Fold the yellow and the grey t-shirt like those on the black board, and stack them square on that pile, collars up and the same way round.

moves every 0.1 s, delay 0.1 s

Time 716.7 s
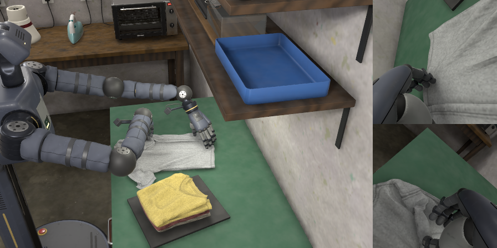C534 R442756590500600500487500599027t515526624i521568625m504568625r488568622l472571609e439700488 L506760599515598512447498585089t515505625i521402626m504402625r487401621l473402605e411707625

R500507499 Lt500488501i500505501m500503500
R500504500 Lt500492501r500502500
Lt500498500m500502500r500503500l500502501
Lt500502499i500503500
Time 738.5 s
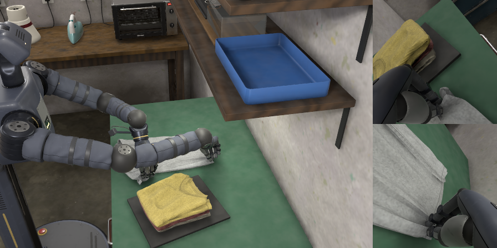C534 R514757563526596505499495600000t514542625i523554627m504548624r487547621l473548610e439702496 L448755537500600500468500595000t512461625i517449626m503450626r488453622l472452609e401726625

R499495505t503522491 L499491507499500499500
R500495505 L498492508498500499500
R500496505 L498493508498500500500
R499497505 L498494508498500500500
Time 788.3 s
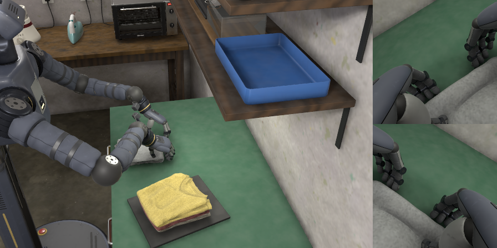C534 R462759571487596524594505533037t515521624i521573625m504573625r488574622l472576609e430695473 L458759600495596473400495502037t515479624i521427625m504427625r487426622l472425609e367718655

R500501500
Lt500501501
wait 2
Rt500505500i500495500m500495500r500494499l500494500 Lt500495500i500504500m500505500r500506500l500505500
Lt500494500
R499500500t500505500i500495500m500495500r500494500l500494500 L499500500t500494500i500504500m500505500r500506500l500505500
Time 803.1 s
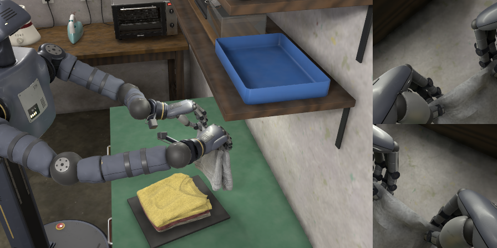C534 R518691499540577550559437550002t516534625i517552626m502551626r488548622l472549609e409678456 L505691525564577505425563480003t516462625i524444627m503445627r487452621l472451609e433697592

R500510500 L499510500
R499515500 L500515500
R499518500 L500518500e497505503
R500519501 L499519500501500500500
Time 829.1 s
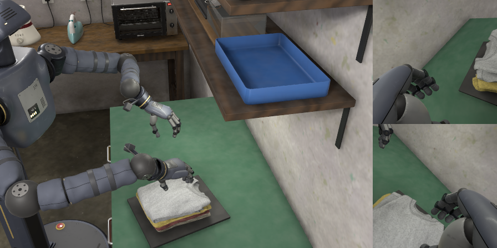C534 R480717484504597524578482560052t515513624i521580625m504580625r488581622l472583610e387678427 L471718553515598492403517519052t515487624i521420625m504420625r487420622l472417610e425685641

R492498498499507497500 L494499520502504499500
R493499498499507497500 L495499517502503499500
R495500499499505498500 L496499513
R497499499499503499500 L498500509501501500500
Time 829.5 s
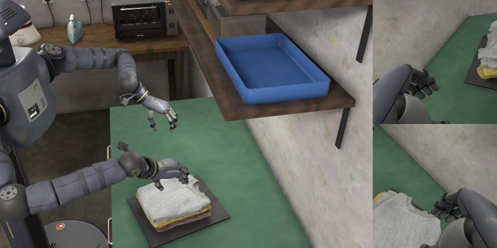C534 R477717483511597520583480552052t515513624i521580625m504580625r488581622l472583610e382677423 L468718562517598495405518526052t515487624i521420625m504420625r487420622l472417610e419683650

hold
R500500500
L499500500
hold
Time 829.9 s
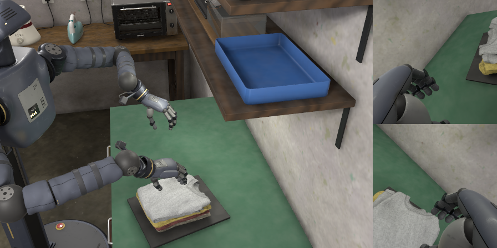C534 R477716482513597519584479549052t515513624i521580625m504580625r488581622l472583610e381677422 L468718564517598495405517527052t515487624i521420625m504420625r487420622l472417610e417682652

Rt501501500i500501500
Rt518509501i501512500m500506501r500501500
Rt544531492i502534494m500525502r499514501l499504499
Rt552553476i504547484m500548494r497537495l495515495
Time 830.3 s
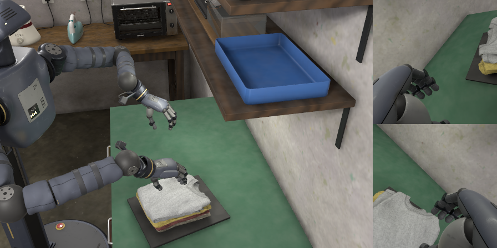C534 R477716482513597519584479549053t519515625i521583625m504581626r488581622l472583610e381677422 L467718564517598495405517527052t515487624i521420625m504420625r487420622l472417610e417682652

Rt534567459i504543478m501555484r497545488l491526488
Rt497565455i503529479m501545476r496546477l490531480
Rt484542470m501525482
Rt485518488i501507492m500512489l497511490
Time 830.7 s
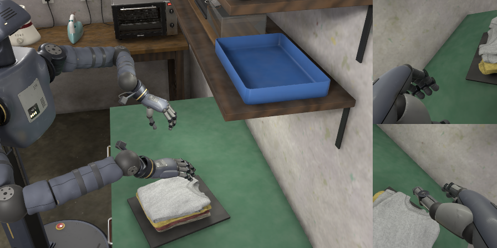C534 R477716482513597519584479550039t573585586i526636604m504642613r484629611l464609598e381677422 L467718564517599495405517527052t515487624i521420625m504420625r487420622l472417610e417682652

Rt492504499m500504496r499505495l498506494
R499501500500500499500
R497506501500501497500
R493512503501503494500
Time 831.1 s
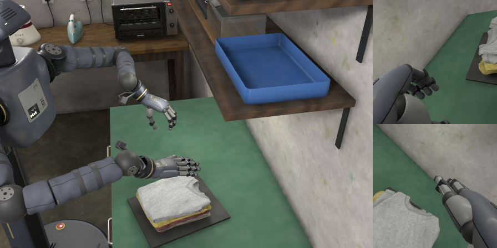C534 R477716482513597519584479550029t556604574i526643597m504653602r482645598l460622586e381677422 L467718564517599495405517527052t515487624i521420625m504420625r487420622l472417610e417682652

R490519505501504491500
R488524506501504489500
R488525506501503490500
R490525506501503491500
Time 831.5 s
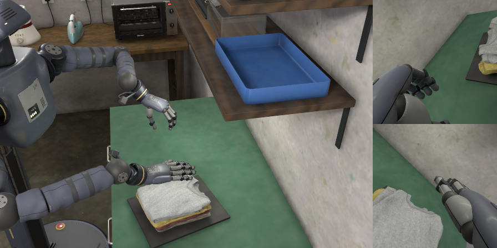C534 R473724484526595520583468545029t555604574i526643597m504653602r482645598l460623586e375682419 L467718564517599495405517527052t515487624i521420625m504420625r487420622l472417610e417682652

R492526505500502493500
R494526504500501495500
R496526503500501497500e494516505
R497527502e497513505
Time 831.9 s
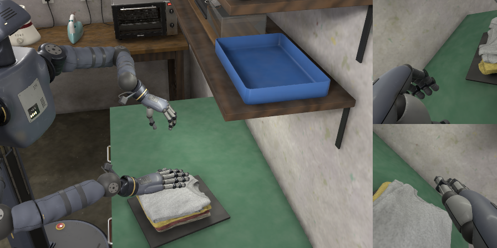C534 R470735486537591520581458542029t555604574i526643597m504653602r482645598l460623585e369692420 L467718564517599495405517527052t515487624i521420625m504420625r487420622l472417610e417682652

R498527502e498514506
R499526501
R500523501
R499520501
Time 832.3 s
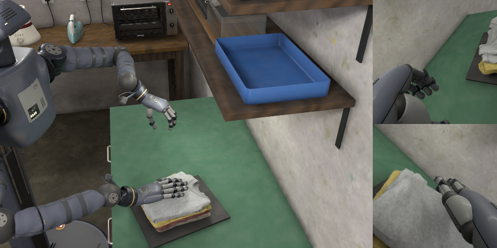C534 R469747487538591519581458541029t555604574i526643597m504653602r482645598l460623586e367698422 L467718564517599495405517526052t515487624i521420625m504420625r487420622l472417610e417682652

R499516500
R500510500
R500505500
hold
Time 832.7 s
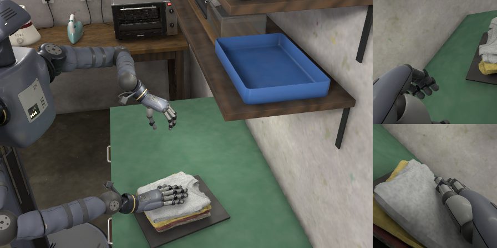C534 R469754487538591519581458541029t555604574i526643597m504653602r482645598l460623586e367702424 L467718564517598495405517527052t515487624i521420625m504420625r487420622l472417610e417682652

R500500500 L500500500
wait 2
R500503500
R500506500
R500508500
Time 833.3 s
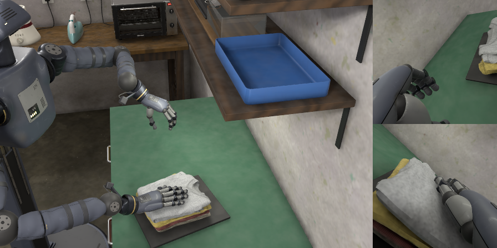C534 R469755487538591519580458542029t555604574i526643597m504653602r482645598l460623586e367702425 L467718564517598495405517527052t515487624i521420625m504420625r487420622l472417610e417682652

R500508500
R500508500
R500507500
R500505500r500500499
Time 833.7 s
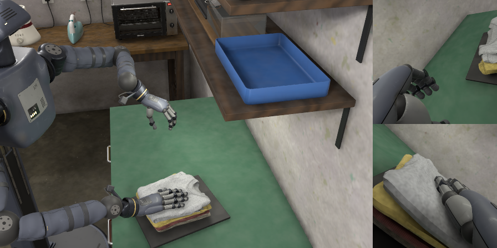C534 R469759487538590519580457541029t555604574i526643596m504653602r482645597l460623585e367704426 L467718564517598495405517527052t515487624i521420625m504420625r487420622l472417610e417682652

hold
Rt501500500r500499500
hold
Ri501500501
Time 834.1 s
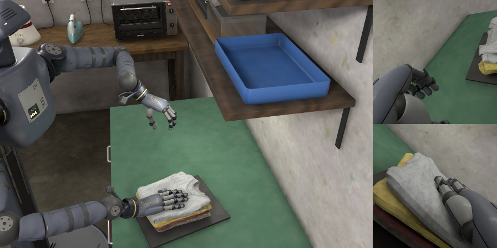C534 R469759487538590519580457541030t556604574i526643596m504653602r482645596l460623585e367705426 L467718564517598495405517527052t515487624i521420625m504420625r487420622l472417610e417682652

R500496500r500499502l501500500
R500489500t501500500
R500480500
R500473500
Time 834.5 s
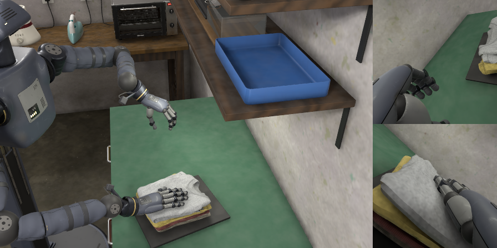C534 R469756487538591519580458542030t557604574i527643597m504653602r482645598l461623585e367704425 L467718564517599495405517527052t515487624i521420625m504420625r487420622l472417610e417682652

R499470499i499500500r500500499l499500500
R499469499t498501500
R499470499t499500500r500501499
R499471499t501500500
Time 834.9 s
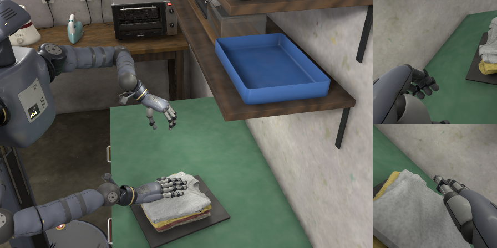C534 R469743487538591519581458541029t556604574i526643597m504653602r482644597l460623585e367698422 L467718564517598495405517527052t515487624i521420625m504420625r487420622l472417610e417682652

R498471497500500501500t499500500
R497471496500499503500
R495471494500499505500t499500500
R494471493499499506500
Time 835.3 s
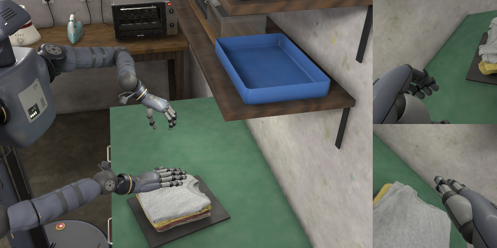C534 R467730486535592519582460542029t555604574i526643597m504653602r482645597l460623585e367690418 L467718564517598495405517527052t515487624i521420625m504420625r487420622l472417610e417682652

R494472492499498507500
R493473491499498509500
R493475491499498509500e501476494
R493478492499498508500
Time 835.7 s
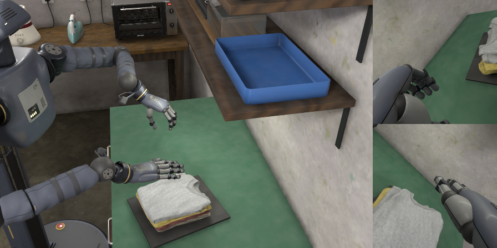C534 R464718482524595518585470544030t555604574i526643597m504653602r482645597l460623585e368680415 L467718564517598495405517527052t515487624i521420625m504420625r487420622l472417610e417682652

R495483492499499507500
R496488494499499505500
R498493497500500503500
R499497499
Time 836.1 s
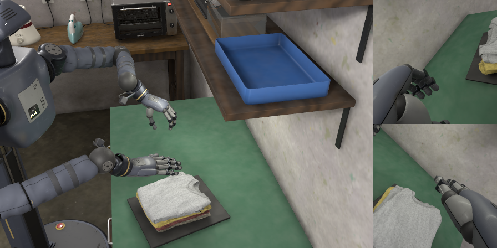C534 R462712479515597517586479546030t555604574i526643597m504653602r482645597l460623585e368673414 L467718564517599495405517527052t515487624i521420625m504420625r487420622l472417610e417682652

R500500500500500500500
R500500500
Lt500502500i500498500m500498500r500498500l500498500
R497498499 L497498501t500510500i500489500m500490500r500489500l501494500
R493495497 L494496502t500518500i500482500m500482500r500482500l501488497
R488491494500501500500 L490492503t500521499i500477499m500478500r500478499l501486495
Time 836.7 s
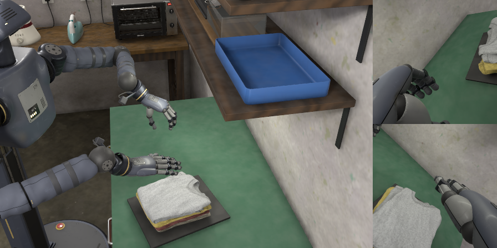C534 R461711479514597517586479546030t555604574i526643597m504653602r482645597l460623585e368673413 L467717564517599495405517527058t515490624i521417625m504417625r487416622l472414610e417682652

R484489493 L486490504t500516499m500483500l500489495e497491506
R483488492500501500500 L484489505t500509499
R483487492500501500500 L484489505m500497500r500497500l499493497
R485488492500501500500 L486490505l499494497
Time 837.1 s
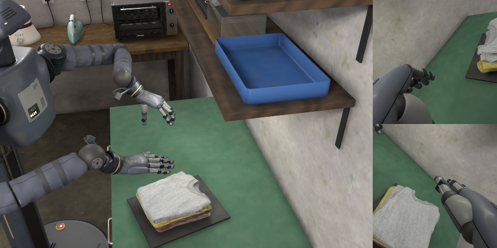C534 R455707476515597517587479545030t555604574i526643597m504653602r482645597l460623585e362670410 L461713566517598495405517526096t515511623i522394624m504394626r487395621l473401605e416679655

R487490493500501500500 L488491504
R489493495 L490493503l499498499
R492495496500501501500 L494495502
R496497498 L497497501
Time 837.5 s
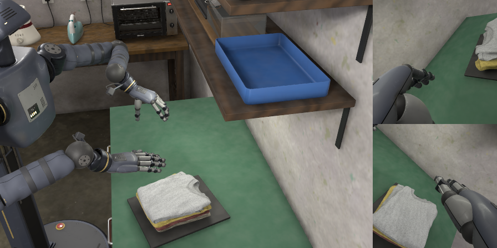C534 R449702472515597517587479544030t555604574i526643597m504653602r482645597l460623585e355668408 L456710568517598495405517526096t515512623i522394624m504394626r487393622l472396602e414677657

hold
hold
hold
Rt507495503i500497504m500499502
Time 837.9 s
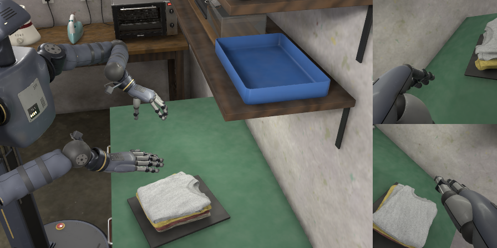C534 R448702472515597517588479543030t555604574i526643597m504653602r482645597l460623585e354667408 L455709568517598495405517526096t515512623i522394624m504394626r487393622l472396602e414677657

Rt522473517i498487513m500490509r501496505l501499501
Rt518444535i496477520m500475518r502488512l503495505
Rt489419545i495469521m500466519r504479517l506493508
Rt443410533i497479513m499469513r504475516l509487513
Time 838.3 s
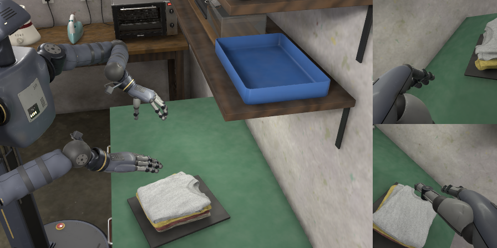C534 R448702472515597517588479543049t577567599i524626613m504636616r484637606l462620589e354667408 L455709568517598495405517526096t515512623i522394624m504394626r487393622l472396602e414677657

Rt444436515i498485507m499480506r503475512l509485513
Rt462466501m500488502r501483507l505490508
Rt485488497l503495504
Rl501499501
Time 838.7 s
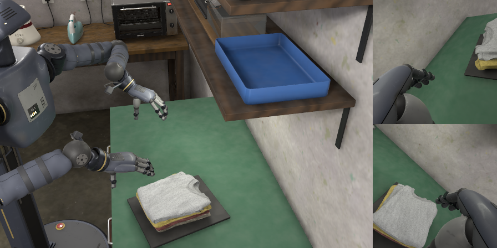C534 R448702472515597517588479543096t519490624i521607624m504608625r487609621l471605602e354667408 L455709568517598495405517527096t515512623i522394624m504394626r487393622l472396602e414677657

hold
hold
hold
hold
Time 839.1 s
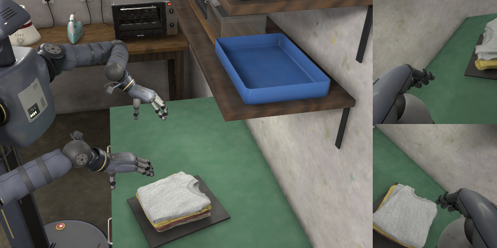C534 R448702472515597517588479543096t515488623i521606624m504607625r487608621l472604602e354667408 L455709568517598495405517527096t515512623i522394624m504394626r487393622l472396602e414677657

hold
hold
hold
hold
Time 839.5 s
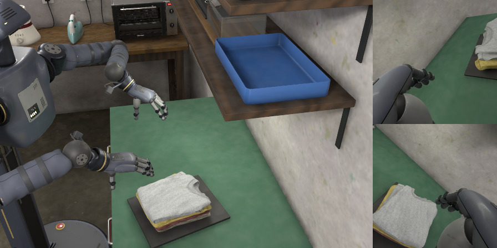C534 R448702472515597517588479543096t515488623i521606624m504607625r487608621l472604602e354667408 L455709568517599495405517527096t515512623i522394624m504394626r487393622l472396602e414677657

done
